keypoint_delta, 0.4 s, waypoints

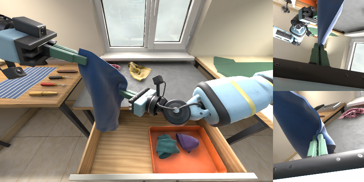R -54 256 267, -82 12 56, 57 20 79, 3. L -146 104 238, 88 44 17, -19 1 98, 3. Base. Head 0 43. Camera 611, 0 68 73, 100 0 0

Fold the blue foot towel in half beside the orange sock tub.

R520498500487503471477504466 L493522490503500489500500498 B500500500
